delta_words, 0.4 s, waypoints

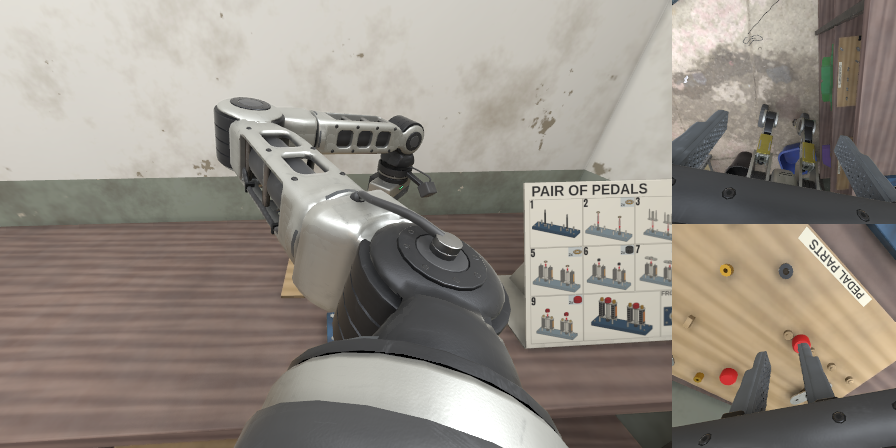R 105 331 540, -10 99 8, -59 0 -81, 29. L -426 98 -84, 0 100 0, 27 0 96, 110. Base. Head -74 32. Camera 455, 0 52 85, 100 0 0

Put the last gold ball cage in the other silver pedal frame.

R left 60 down 28 away 124 tipaway 4 cw 25 tipleft 3 L right 0 B500500500 E501500
